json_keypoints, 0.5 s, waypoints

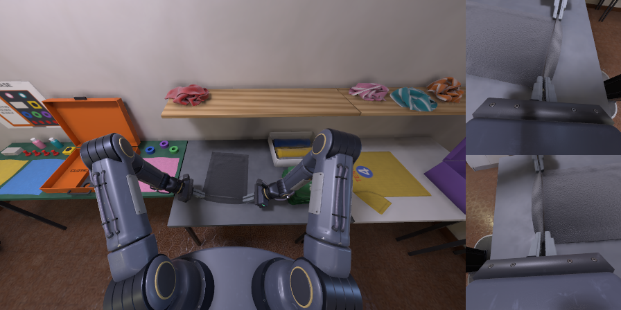R 420 -66 19, 7 74 -66, 100 -9 0, 7. L 442 163 21, 3 -74 -67, -100 -4 0, 4. Base. Head 0 48. Camera 52 1 774, 67 0 -74, 0 -100 0
{"right": {"points": [412.1, -155.0, 98.2, 407.0, -64.5, 18.5, 433.7, -66.9, 18.5]}, "left": {"points": [438.7, 252.0, 101.4, 430.4, 162.4, 21.1, 454.4, 163.5, 21.1]}, "base": [0.0, 0.0, 0.000], "head": [0.002, 0.837]}

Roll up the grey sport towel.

{"right": {"points": [412.1, -154.9, 98.4, 408.7, -64.5, 18.7, 431.8, -66.6, 18.7]}, "left": {"points": [438.5, 252.0, 101.3, 432.3, 162.5, 21.0, 452.3, 163.4, 21.0]}, "base": [0.1, 0.0, 0.000], "head": [0.005, 0.836]}
